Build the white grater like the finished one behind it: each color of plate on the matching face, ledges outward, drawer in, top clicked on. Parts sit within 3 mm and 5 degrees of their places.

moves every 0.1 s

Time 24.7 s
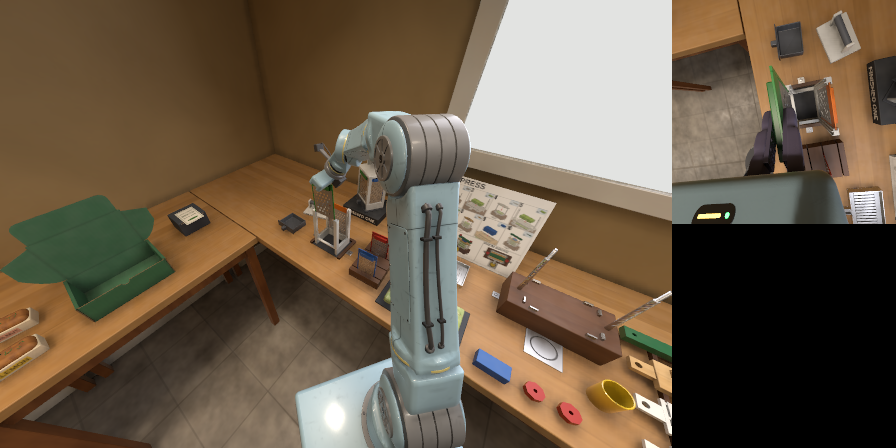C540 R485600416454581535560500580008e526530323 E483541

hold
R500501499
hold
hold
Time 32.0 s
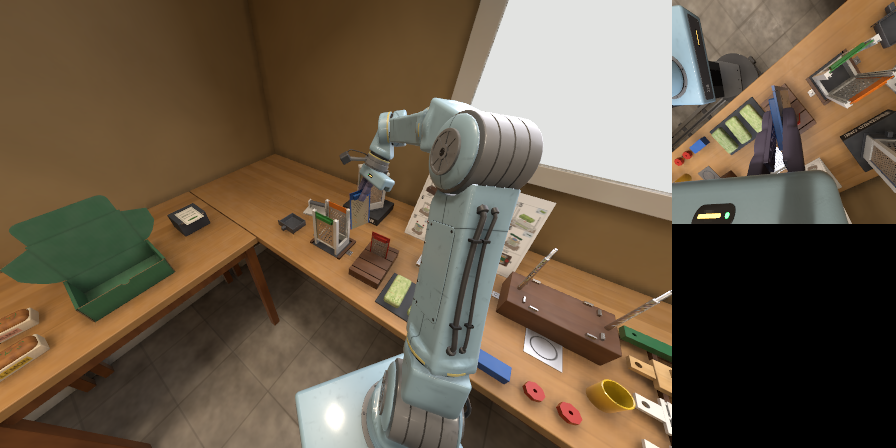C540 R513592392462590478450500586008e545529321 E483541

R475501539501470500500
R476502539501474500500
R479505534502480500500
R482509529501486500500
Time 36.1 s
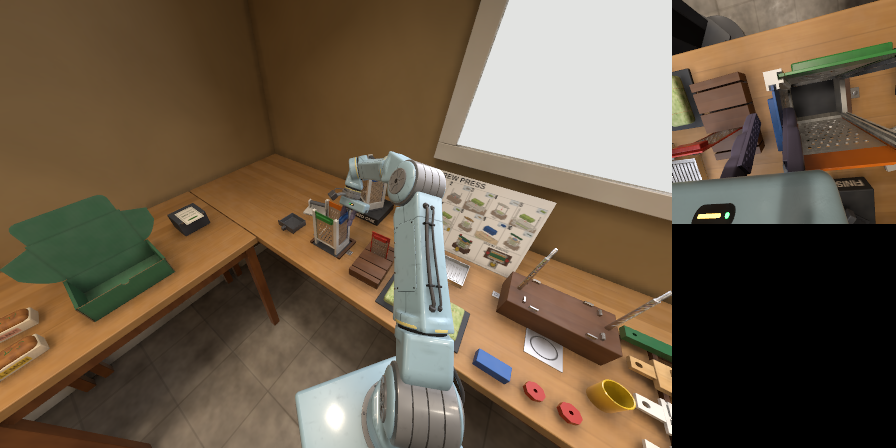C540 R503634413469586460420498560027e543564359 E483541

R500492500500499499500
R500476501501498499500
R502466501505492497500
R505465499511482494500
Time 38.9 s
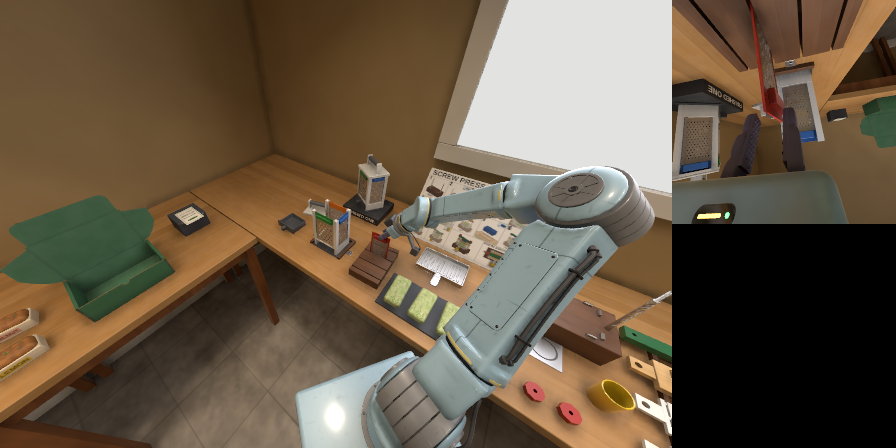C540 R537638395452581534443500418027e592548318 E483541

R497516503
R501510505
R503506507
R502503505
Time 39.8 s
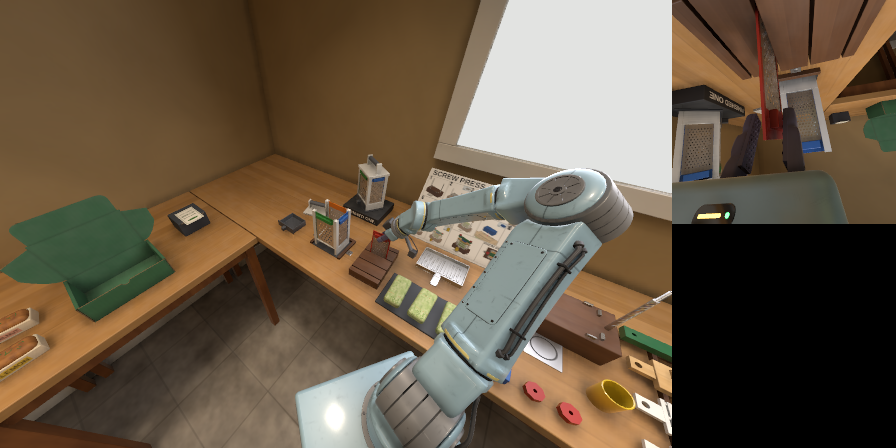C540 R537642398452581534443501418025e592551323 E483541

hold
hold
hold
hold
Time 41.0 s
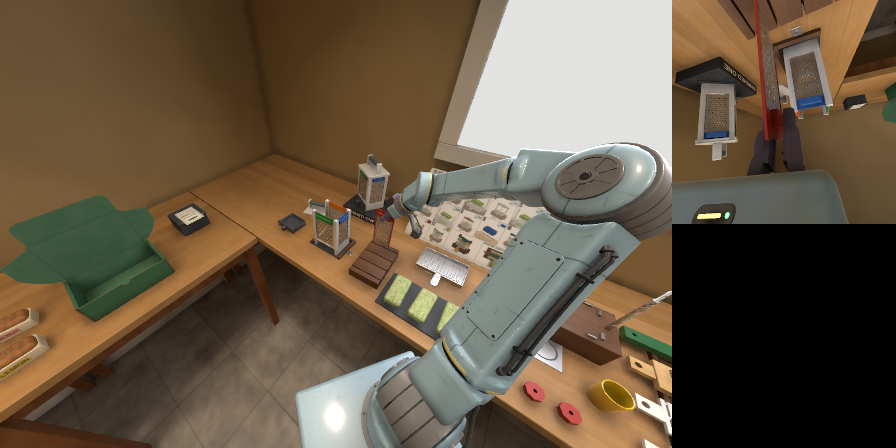C540 R537615398460582541429500430008e579534309 E483541

R492448505499524499500
R481452507499526499500
R473464508499524499500
R470478508499521499500e459491497
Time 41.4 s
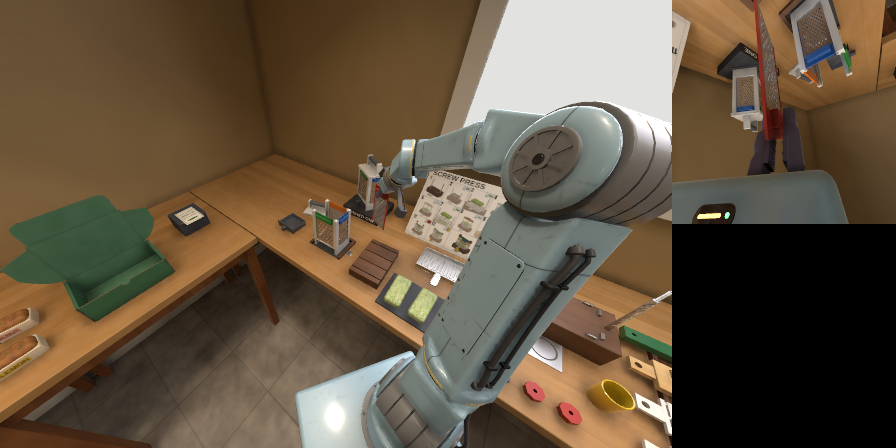C540 R529595401478583551408500461008e553522300 E483541

R471490508499519500500e475497505
R471494508499518500500e480499509
R468497507499518500500e483501513
R469499507499519500500e486504516
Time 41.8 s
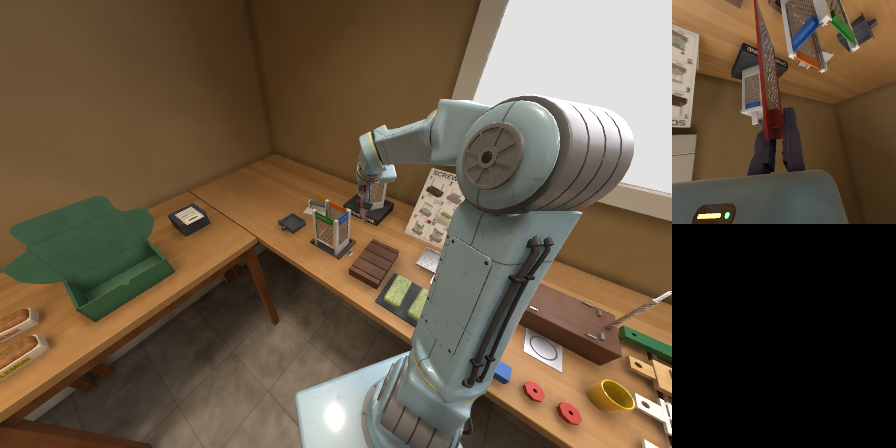C540 R516592404493584554401500487008e544521303 E483541

R469500508499519500500e487506520
R465500509499520500500e487509527
R461500509499522500500e485512533
R458501510499523500500e478515535
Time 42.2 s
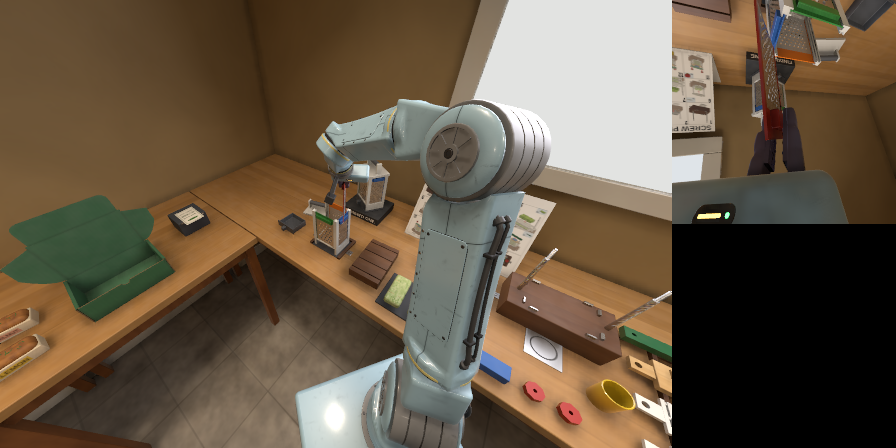C540 R503591407507585552401500513008e537525314 E483541

R454500510499524501500
R452501510499523501500
R451501509499521500500
R452502508499517500500
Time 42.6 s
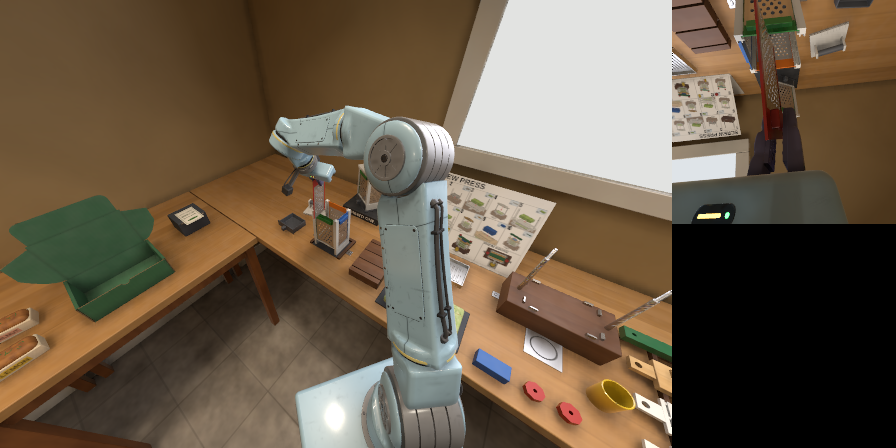C540 R480591411526586544413500550008e521534329 E483541

R461506505500511500500
R474508503500507500500
R487505502
hold
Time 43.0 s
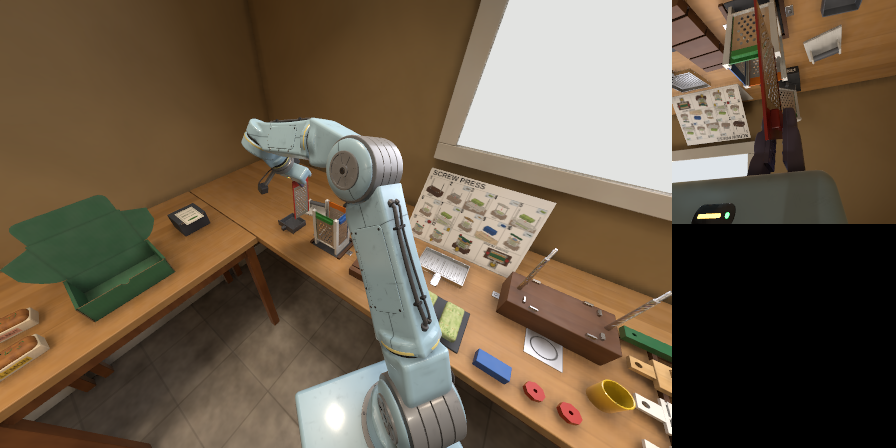C540 R468594413531586540420501560008e510541336 E483541

hold
hold
R510500512500500501500
R520500525
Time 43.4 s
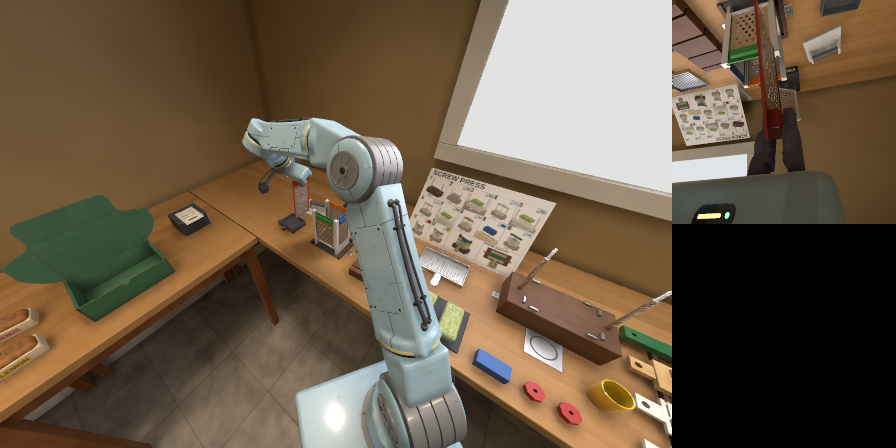C540 R469594415530586540420500560008e511541337 E483541

R524501530499500501500
R521502528e510512517
R520501526500500501500
R519501524
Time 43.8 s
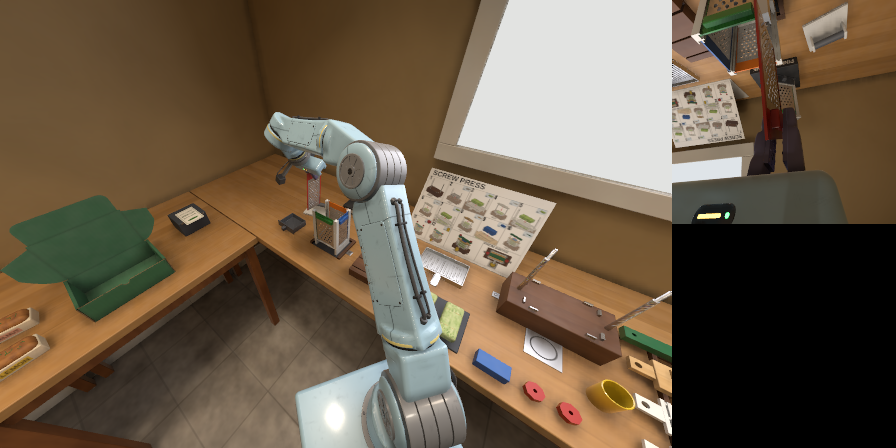C540 R479595427529587539420500560008e514546343 E483541

R513502518
R508505511
R505507506
R503508502
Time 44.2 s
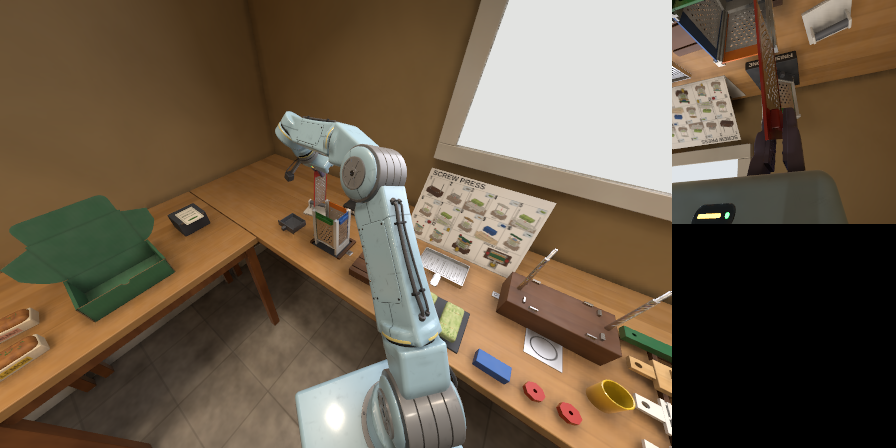C540 R483596433529587539420499560008e516549347 E483541

R501507501
R501506501
R500506500501500500500
R498506498502500499500
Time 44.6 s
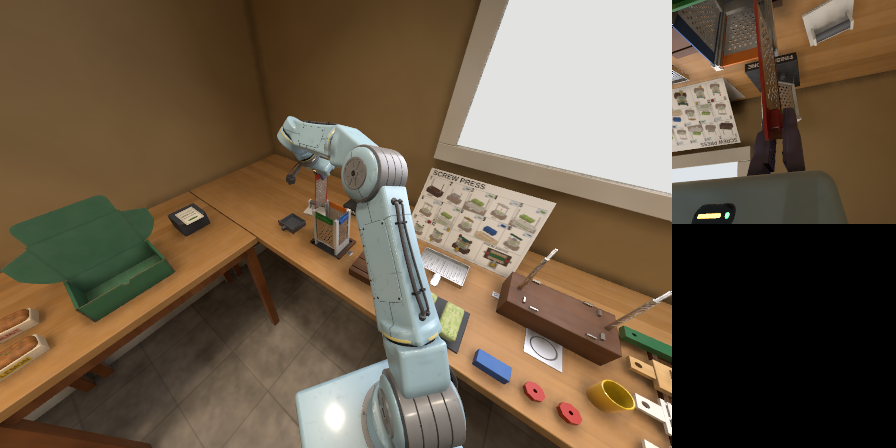C540 R484599434529587540420499560008e516549347 E483541

hold
R499501499
hold
hold
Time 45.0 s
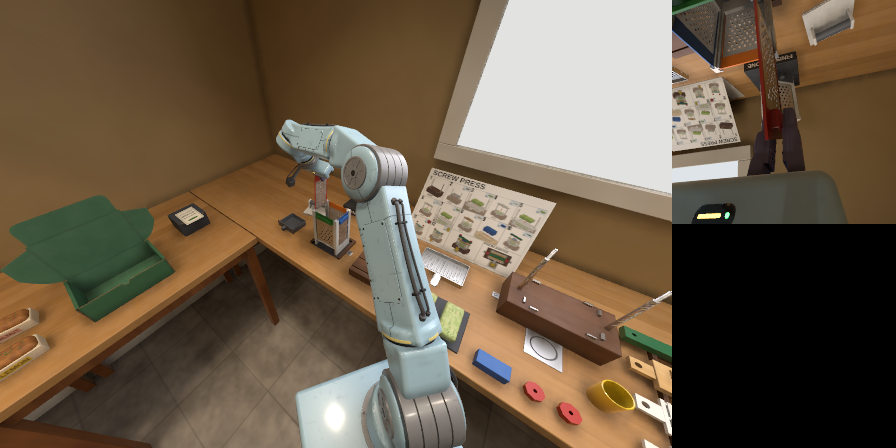C540 R483600433530586541420499560008e516549346 E483541

R498508497502500498500
R496517495504500497500
R496523495504500497500
R497526496502500498500
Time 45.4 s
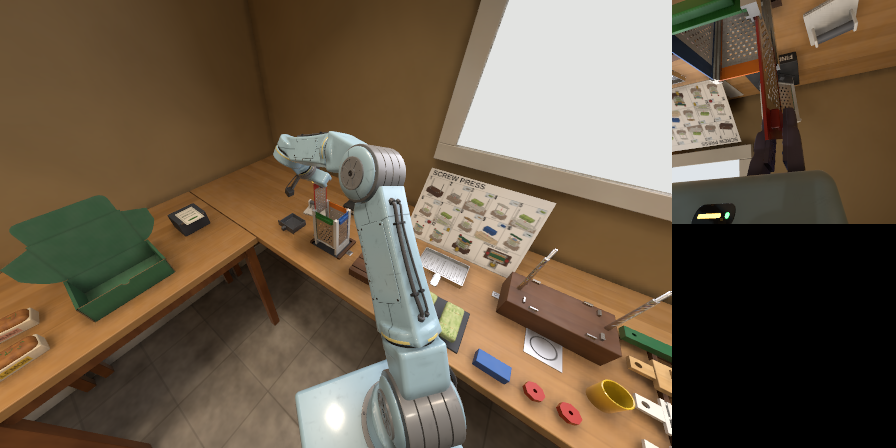C540 R482608432533582546420499560008e515549346 E483541

R498533498
R499538499e502511511
R500539499e503513512
R500537499
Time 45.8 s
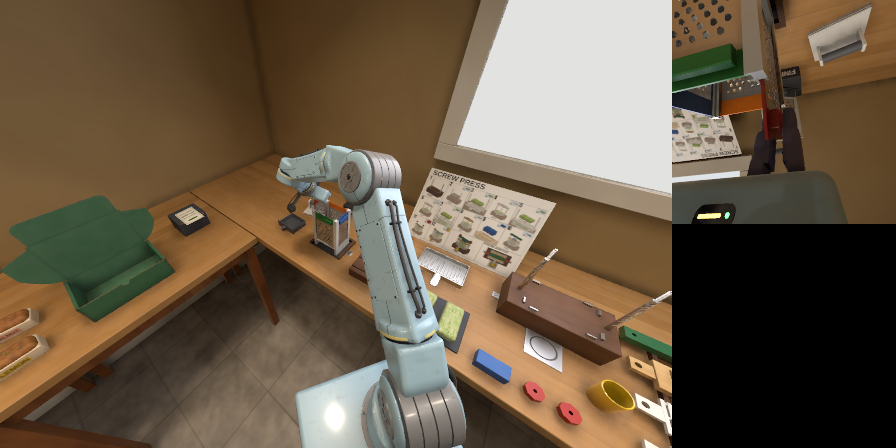C540 R482624432534582547420499560008e515553350 E483541

R500530499
R500523499
R500516499
R500513499
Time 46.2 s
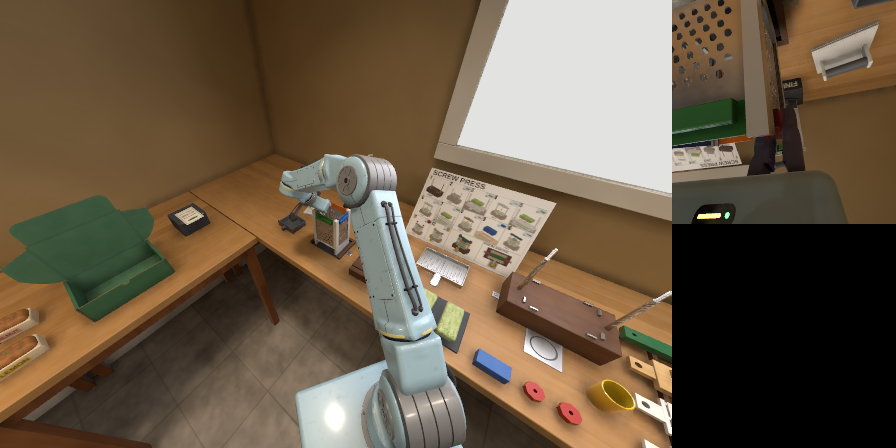C540 R482634432534582547420499560008e514557352 E483541

hold
R500503499
hold
hold
R500503499499500501535
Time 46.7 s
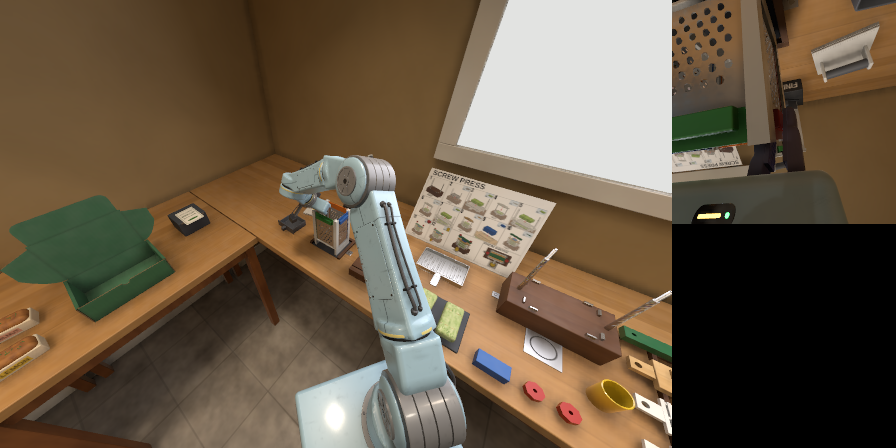C540 R482634432534582547420499560008e513557353 E483541

hold
hold
hold
hold
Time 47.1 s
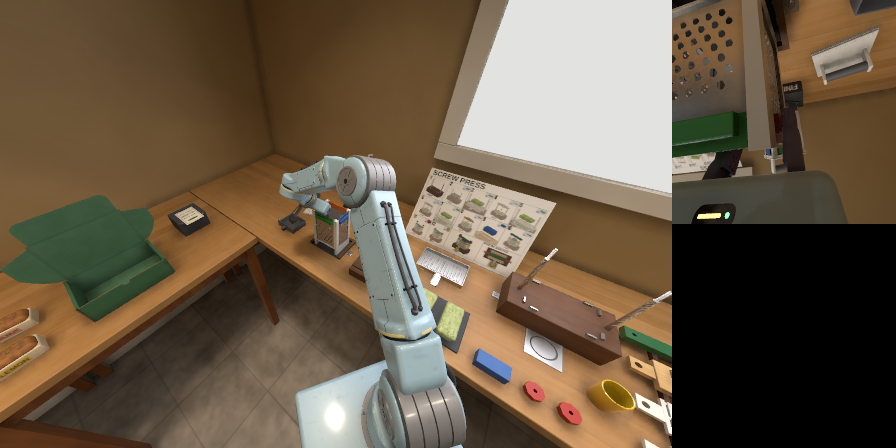C540 R482635431533582546420499560043e514557353 E483541

hold
R501491501
R500477501499499500500
R498463501499494500500
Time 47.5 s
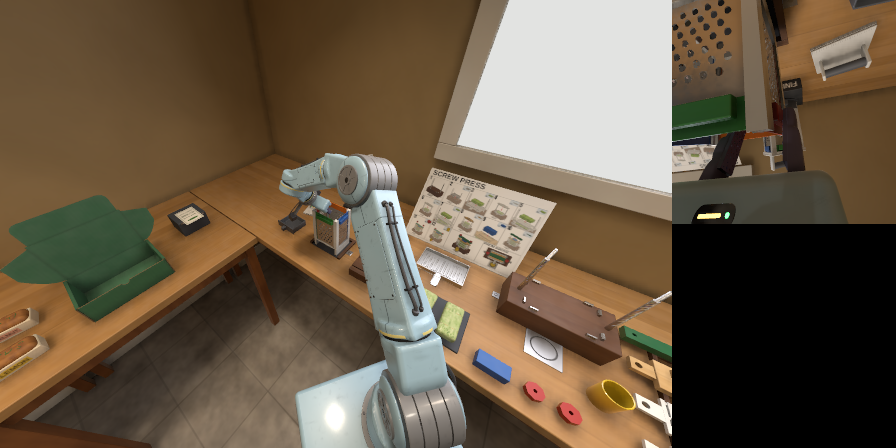C540 R482630431533583546420499559043e514555352 E483541

R495455501498485501500e516482488
R485462504496478502500
R469483507495473502500
R458504509495471501500
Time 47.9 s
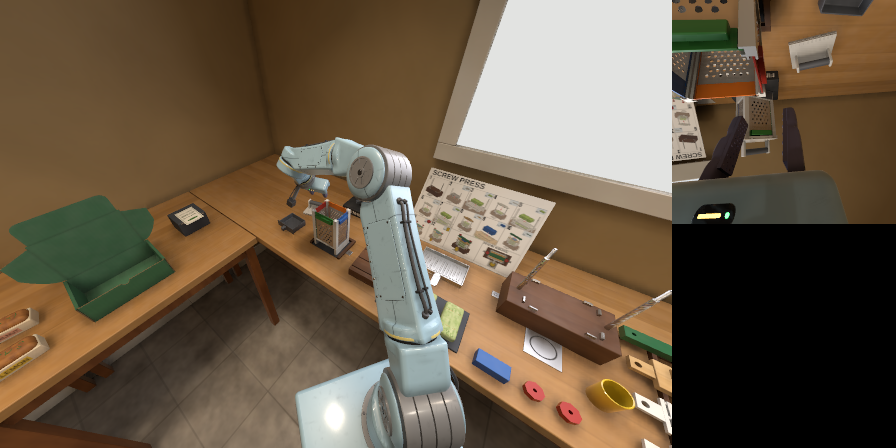C540 R474616433516586549405499532043e519551349 E483541

R459517509495470501500
R463525507495470501500
R468530506495470500500
R471533504495470499500
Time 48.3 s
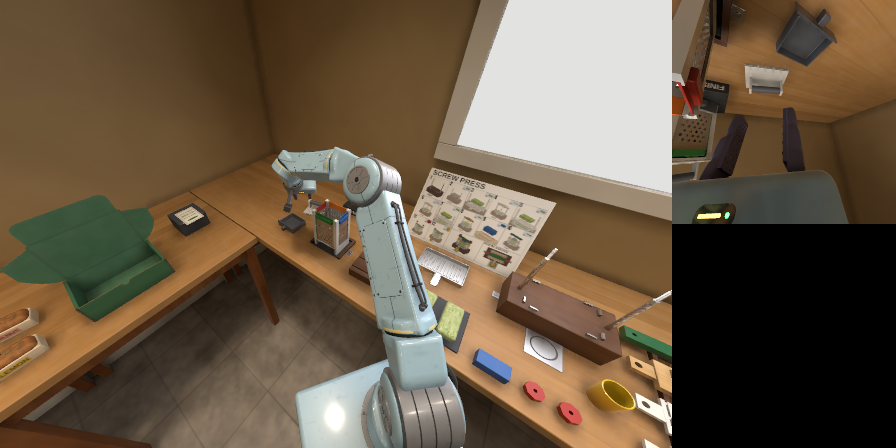C540 R458625436494589545401500488043e518562357 E483541

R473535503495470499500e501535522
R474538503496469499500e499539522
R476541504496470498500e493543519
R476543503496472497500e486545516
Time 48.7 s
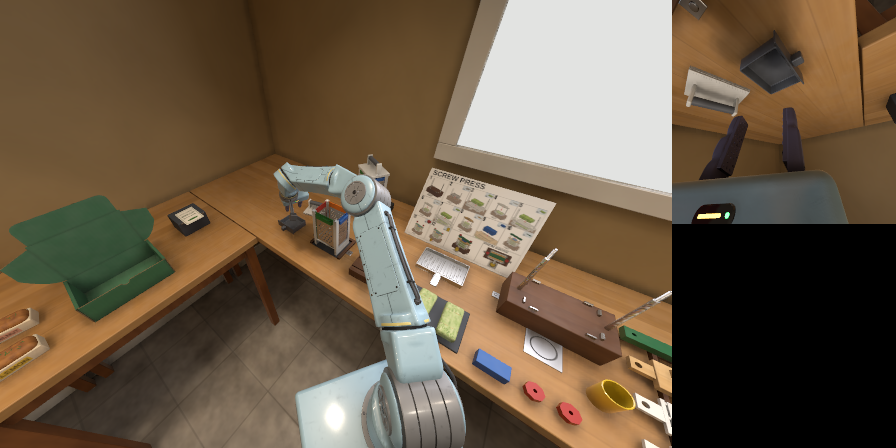C540 R447641438479592532417500445043e516579366 E483541

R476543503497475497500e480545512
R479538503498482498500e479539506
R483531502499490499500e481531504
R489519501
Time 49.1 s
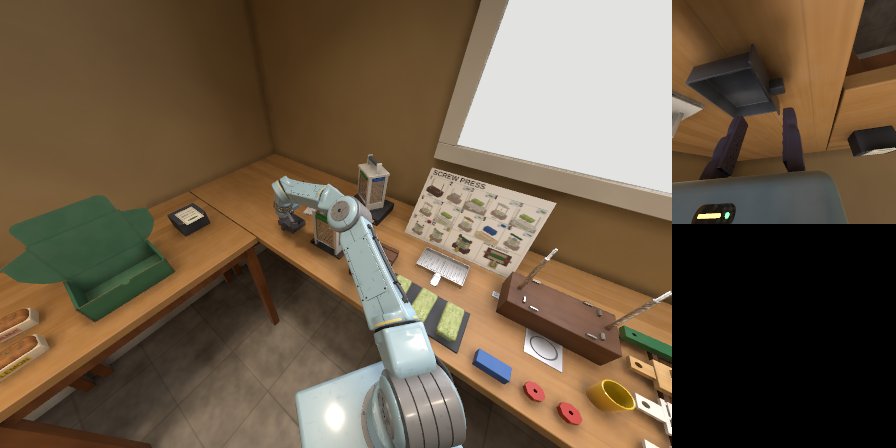C540 R438658439474594522435500424043e507596370 E483541

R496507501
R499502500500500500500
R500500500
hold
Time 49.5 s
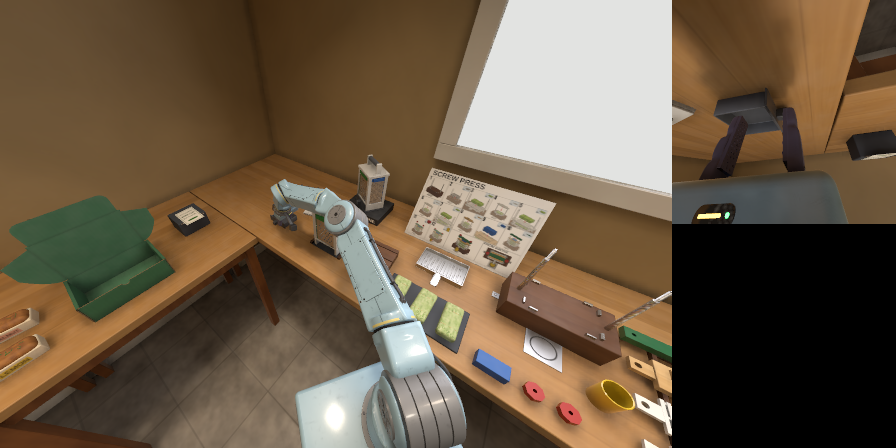C540 R437660439474594522435500424043e506598370 E483541

hold
hold
R497498504503503503481
R494496509507506507500
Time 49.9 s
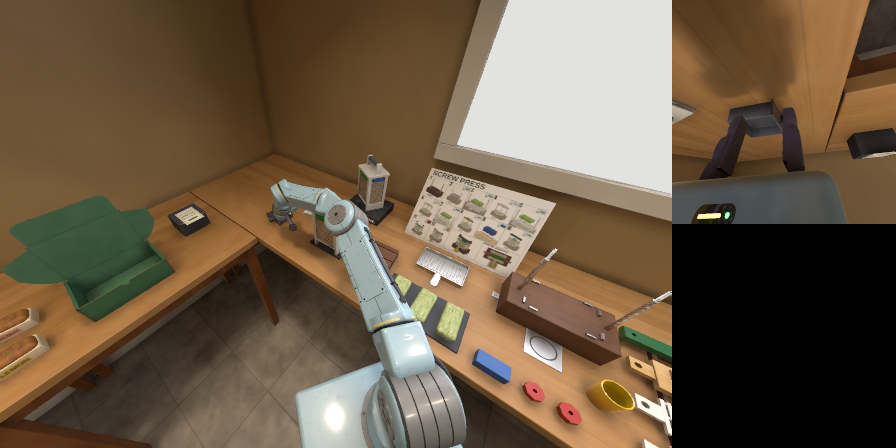C540 R436660440473593524434500425042e506598370 E483541

R493495511509508510500
R492495512511509511500
R492494513512510510500
R492493513511509509500
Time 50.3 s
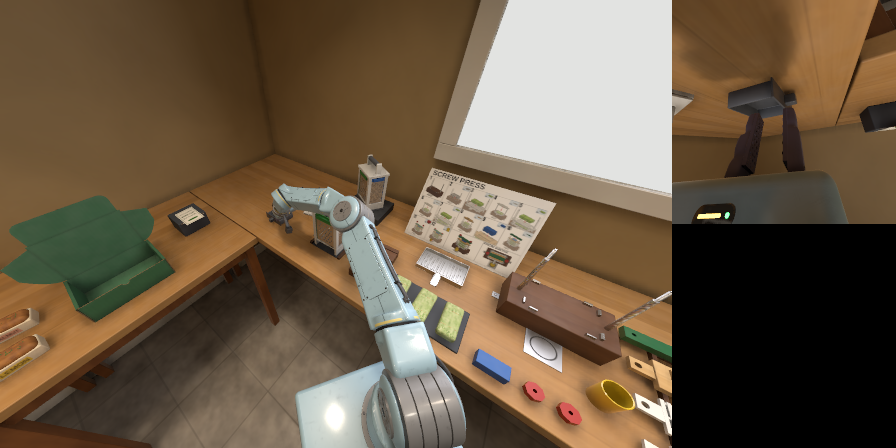C540 R433658444465585540426500433024e509594370 E483541

R491493514508506507500
R490493515505504504500
R493495510
hold
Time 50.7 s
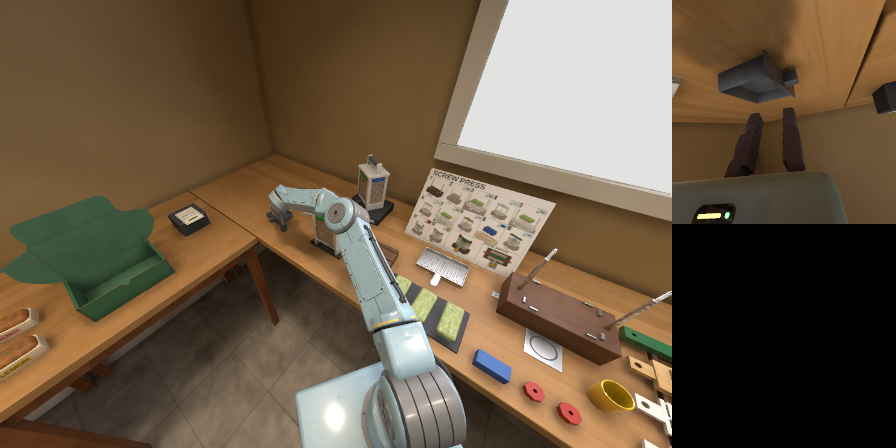C540 R429654451462577551420500440024e506595369 E483541

hold
R500500500
R499502501
R498511502
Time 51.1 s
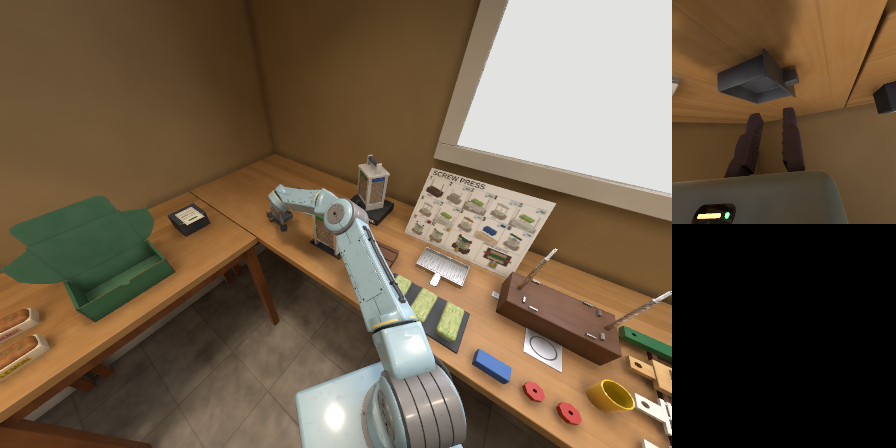C540 R429655451462577551420500440024e506596370 E483541

R497521504500499501500
R495524507
R493522509
R492517508
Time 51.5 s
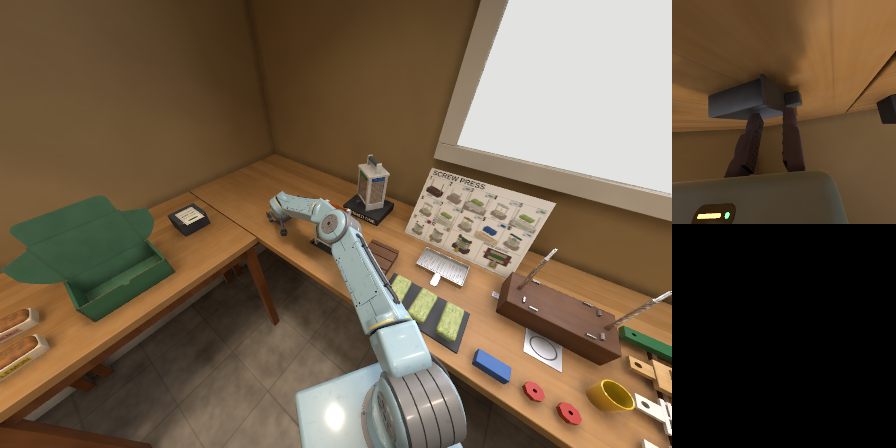C540 R426665454460576551421500439024e502606370 E483541

R495511507
R498507507
R500506506
hold
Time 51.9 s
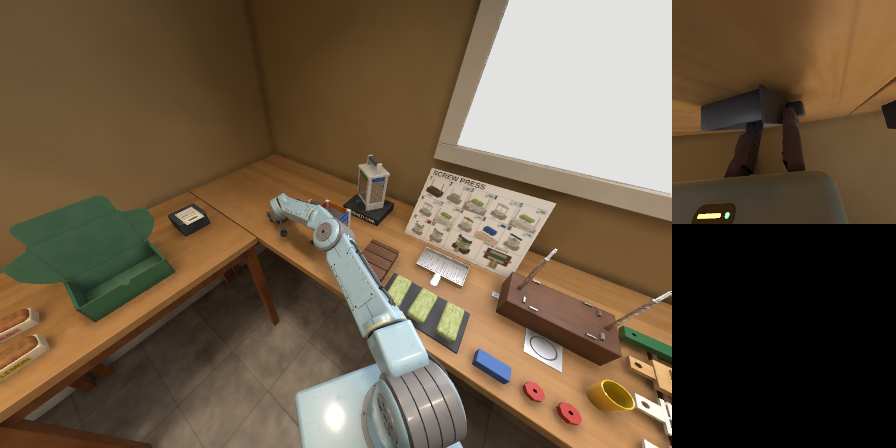C540 R426668457461576551421500439024e497613369 E483541

hold
R500500500
hold
R500500500500500500476
hold
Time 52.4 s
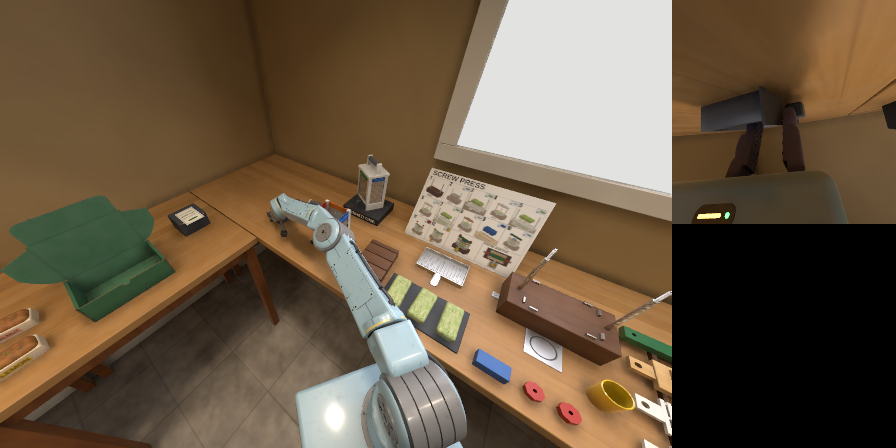C540 R426668457460576551421500439020e497613369 E483541

hold
hold
hold
hold
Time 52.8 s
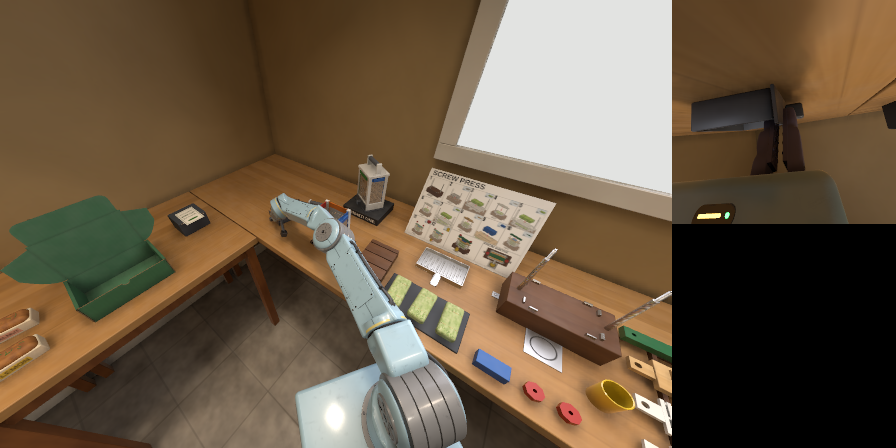C540 R426668457460576551421500439006e497613369 E483541

R500499500
R502491497
R504484492500499500500
R509485484500497500500e528470505
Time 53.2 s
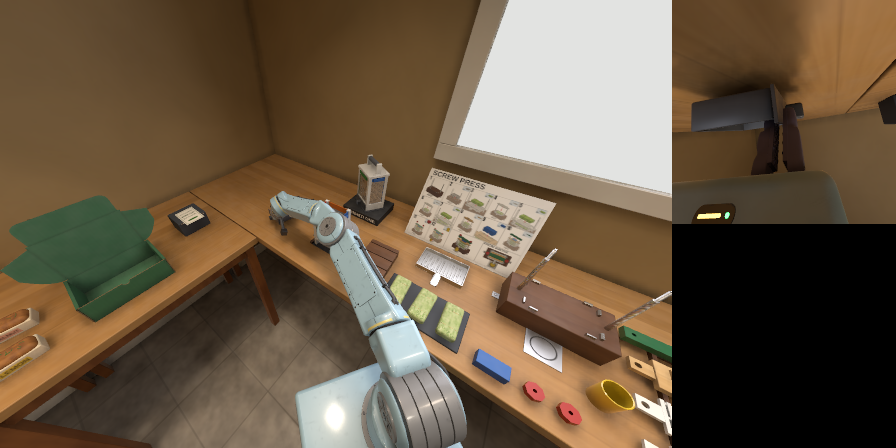C540 R427664454460576551421500438006e500608370 E483541

R513492476500496500500
R515495473500495500500
R518497467500493500500
R520500461499491500500
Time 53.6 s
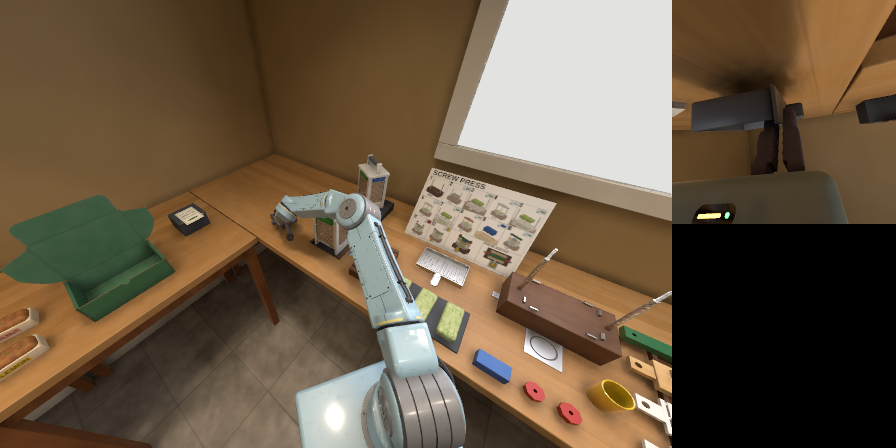C540 R434662441456576547427500432006e514593371 E483541

R523500456499489500500e535467495
R524500453500488499500e533469493
R525501453500488500500e527468490
R524501454499490500500e522469488
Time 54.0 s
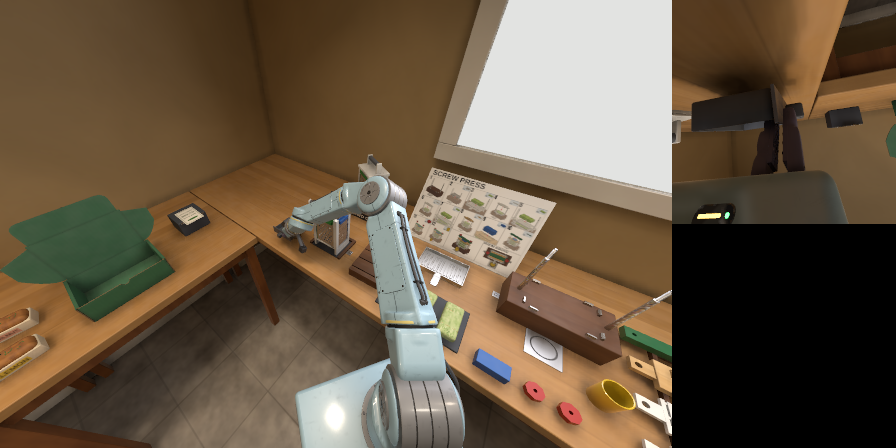C540 R444662421448576539440500420006e527578367 E483541

R521501459499493500500e521478491
R517501467500496500500
R510501480
hold
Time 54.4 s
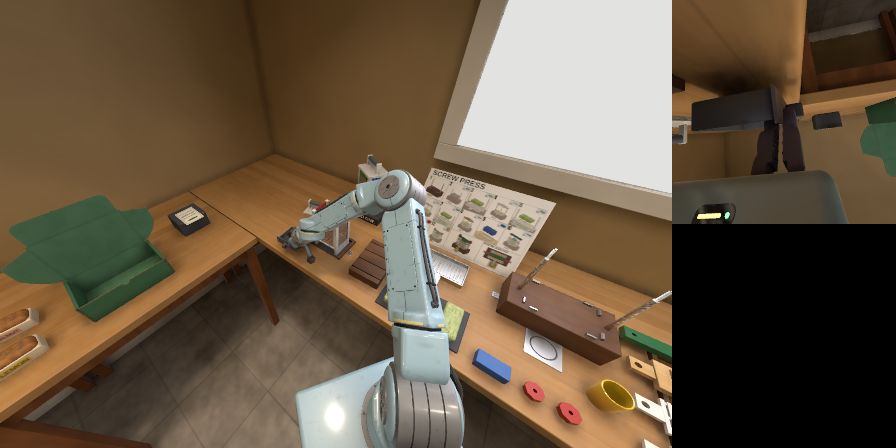C540 R451662409447576536444500417006e537573365 E483541

R499500499
hold
hold
R500503500
R500510500500500499500
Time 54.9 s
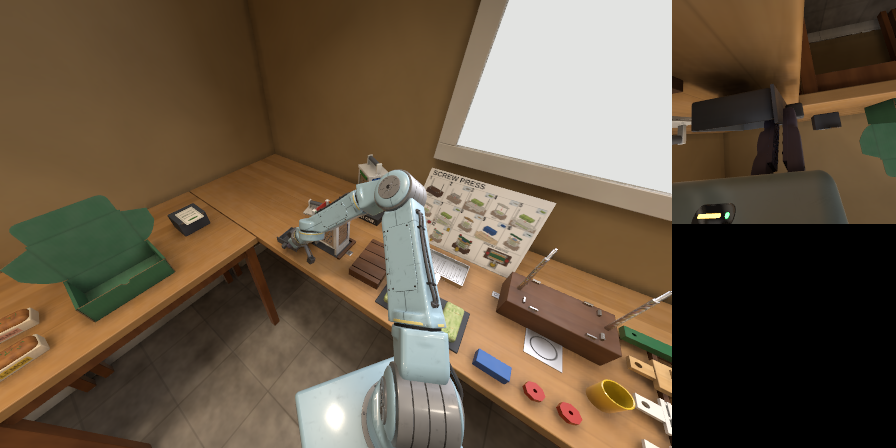C540 R451663409447576536444500417006e537573366 E483541

R500513500
R499511500500500499500
R500508500
R500507500
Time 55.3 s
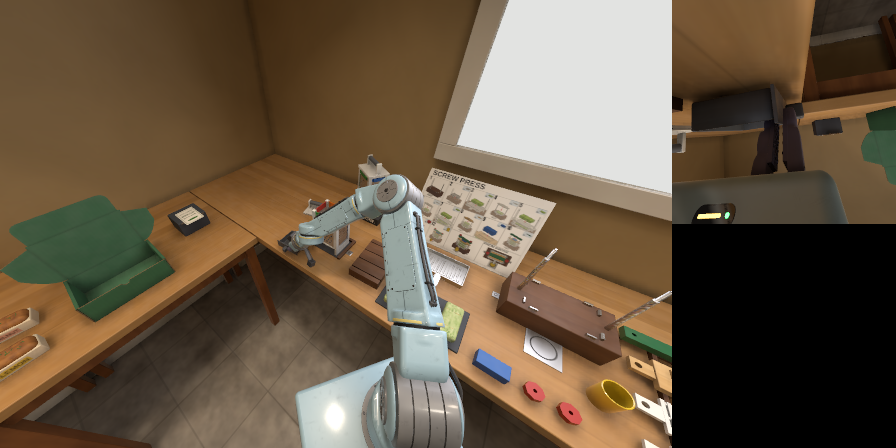C540 R451668409448577536444501417006e537578367 E483541

R501505500
hold
hold
R500504499499501499527
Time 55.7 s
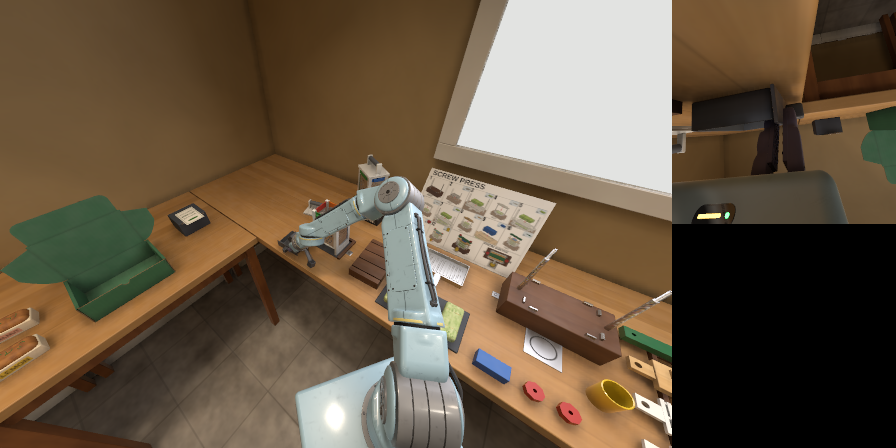C540 R451668409447577537444501417006e538579368 E483541

hold
hold
R501500500
hold
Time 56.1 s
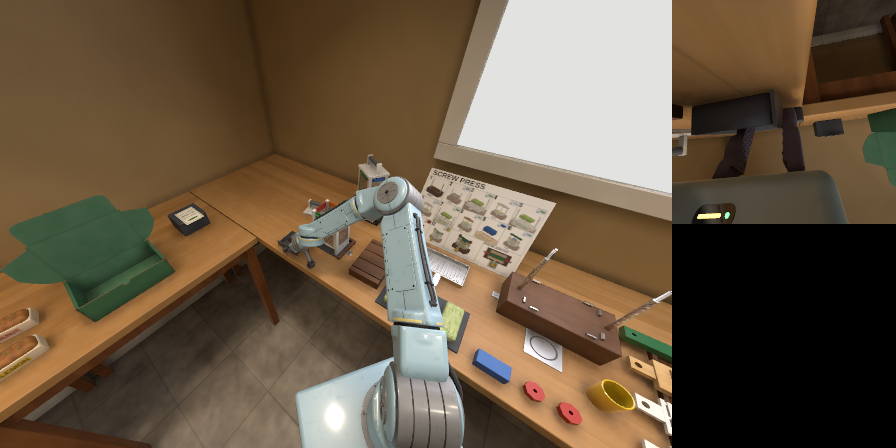C540 R451669409448577537443501418033e538579368 E483541

hold
R500497499
R501485497
R503473494500502500500
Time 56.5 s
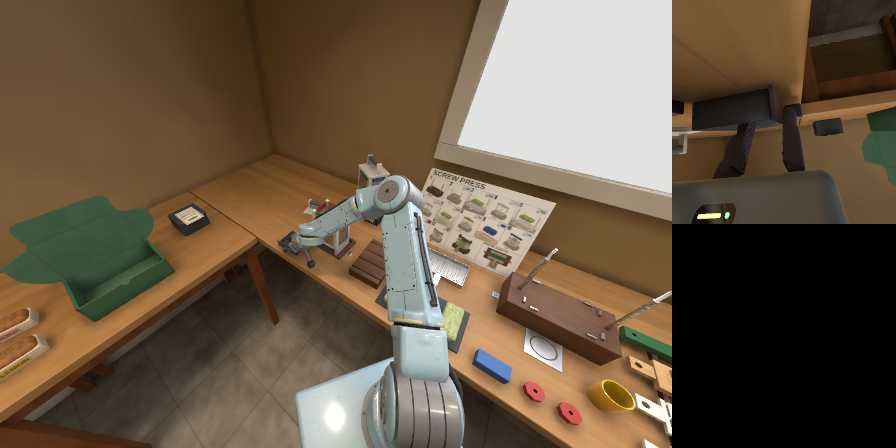C540 R451666408448577537443501418033e538577367 E483541

R506471495500510500500
R506478498499520499500e497481490
R503484501498526498500
R498490500498528498500
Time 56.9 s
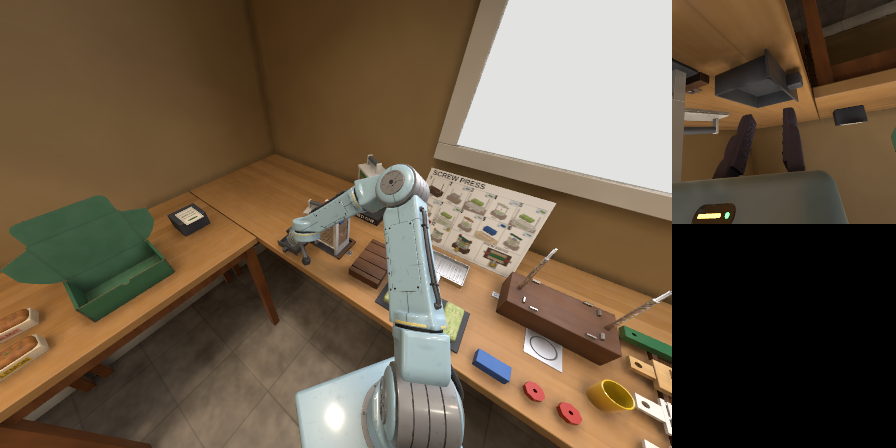C540 R453656407460579547424501435033e536567362 E483541

R496497502498529499500
R495500503498530499500
R494501502498530499500
R494502502498529499500
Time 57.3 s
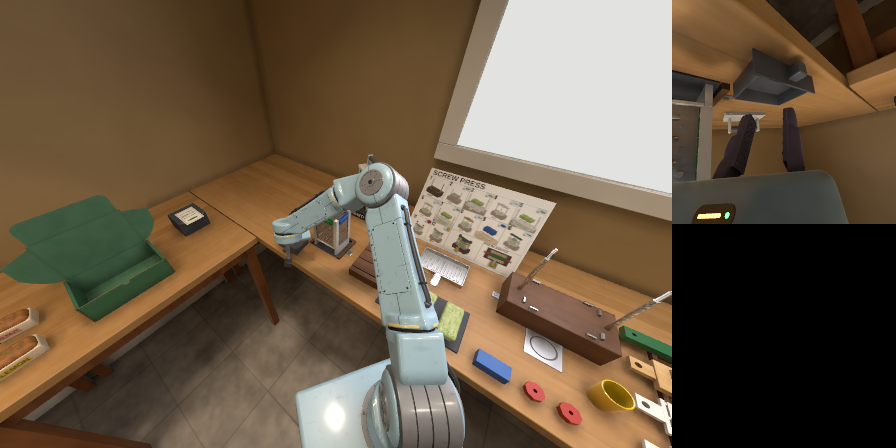C540 R451655408485581557403500475033e523567361 E483541

R494503501498530499500
R494503501498530500500
R493503500498529500500
R494504500498529500500e471515500
